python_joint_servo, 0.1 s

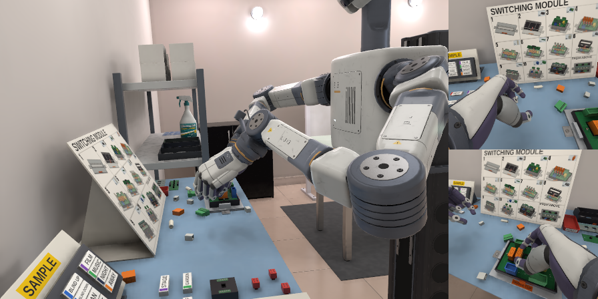R joints 79 67 -106 130 25 -33 107, 467 -131 60, 3 60 -80, 100 0 4, 10, tips 17 29 124, 16 64 126, 7 45 63, -10 43 56, -22 42 51. L joints 57 43 -68 126 31 -77 102, 515 65 98, 13 -48 -87, -97 -26 0, 19, tips 15 -23 124, 15 -71 125, 6 -43 74, -10 -40 65, -22 -39 59. Torso joints 634. Base. Camera 560 860 351, -11 -98 -18, -99 12 -6
right.servo_j([1.382, 1.171, -1.847, 2.263, 0.441, -0.574, 1.872])
right.gripper.move(0.010)
right.move_thumb(0.017, 0.029, 0.124)
right.move_index(0.016, 0.064, 0.126)
right.move_middle(0.007, 0.045, 0.063)
right.move_ring(-0.010, 0.043, 0.056)
right.move_little(-0.022, 0.042, 0.051)
left.servo_j([0.989, 0.754, -1.180, 2.206, 0.536, -1.340, 1.778])
left.gripper.move(0.019)
left.move_thumb(0.015, -0.023, 0.124)
left.move_index(0.015, -0.071, 0.125)
left.move_middle(0.006, -0.043, 0.074)
left.move_ring(-0.010, -0.040, 0.065)
left.move_little(-0.022, -0.039, 0.059)
torso.move(0.634)
base.move(0.000, 0.000, 0.000)

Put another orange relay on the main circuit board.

right.servo_j([1.385, 1.168, -1.850, 2.256, 0.452, -0.566, 1.864])
right.gripper.move(0.000)
right.move_thumb(0.018, 0.046, 0.119)
right.move_index(0.018, 0.048, 0.120)
left.servo_j([0.989, 0.754, -1.180, 2.206, 0.535, -1.340, 1.778])
left.move_index(0.015, -0.070, 0.125)
left.move_middle(0.006, -0.044, 0.074)
left.move_ring(-0.010, -0.040, 0.066)
left.move_little(-0.021, -0.039, 0.059)
